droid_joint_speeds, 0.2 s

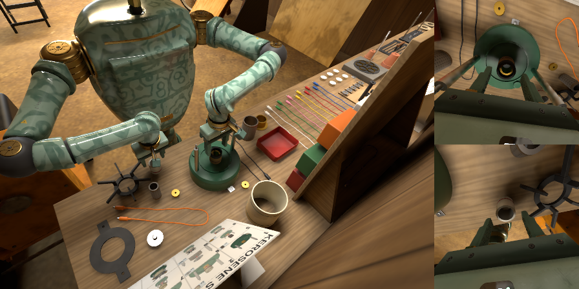R joints 86 41 -100 130 -126 99 59, 295 -139 73, -17 0 -99, -1 -100 0, 62. L joints 96 22 -93 103 -124 105 49, 426 51 144, 1 0 -100, 0 -100 0, 62. Torso joints 379. Base. Camera 782 -257 746, -47 41 -78, 60 80 6

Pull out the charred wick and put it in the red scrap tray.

[0.00, 0.00, 0.00, 0.00, 0.00, 0.00, 0.00, 0.43, -0.18, -0.01, -0.09, -0.02, -0.13, -0.15, 0.08, 0.44, 0.000, 0.000, 0.000, 0.00]
